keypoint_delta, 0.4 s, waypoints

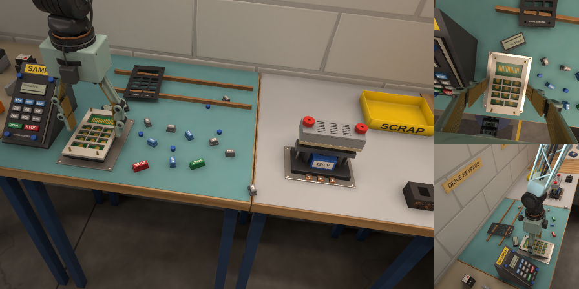R -279 613 677, 0 100 0, 99 0 -12, 116. Camera 669, 5 70 71, 100 -6 0

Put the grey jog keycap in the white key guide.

R564462519540499495461500504
